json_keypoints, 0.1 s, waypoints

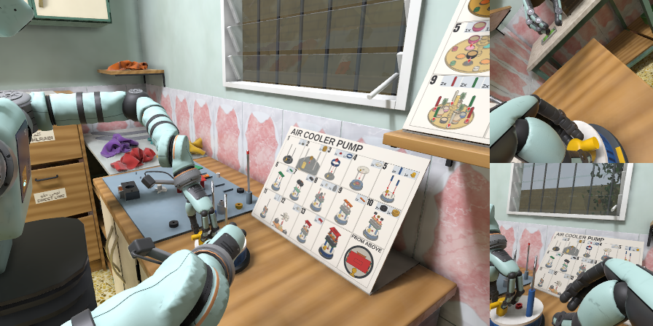R 379 -345 163, 13 74 -66, 90 19 39, 12, tips 13 27 104, 18 52 106, 4 52 105. L 417 -162 83, 0 0 -100, -34 94 0, 13, tips 13 -25 105, 18 -49 105, 3 -52 106. Base. Camera 203 -765 464, 45 83 -32, 88 -48 -1
{"right": {"points": [363.5, -434.2, 242.2, 364.4, -348.1, 157.0, 393.2, -342.0, 169.6], "thumb": [12.6, 27.0, 104.5], "index": [17.6, 51.7, 105.6], "middle": [3.6, 51.6, 105.3]}, "left": {"points": [416.7, -162.6, 203.0, 411.1, -146.8, 83.0, 422.3, -178.1, 83.0], "thumb": [13.0, -24.9, 104.9], "index": [17.7, -49.4, 105.3], "middle": [3.0, -52.2, 105.8]}, "base": [0.0, 0.0, 0.000]}

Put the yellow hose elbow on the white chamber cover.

{"right": {"points": [365.5, -434.0, 241.8, 365.2, -347.7, 156.9, 394.0, -341.5, 169.2], "thumb": [12.2, 26.8, 104.1], "index": [17.6, 51.1, 105.4], "middle": [3.6, 51.8, 105.3]}, "left": {"points": [416.5, -162.8, 200.7, 413.3, -153.5, 80.7, 420.3, -172.3, 80.7], "thumb": [13.0, -25.9, 104.4], "index": [17.7, -48.9, 104.8], "middle": [3.1, -52.2, 105.3]}, "base": [0.4, 0.3, -0.001]}
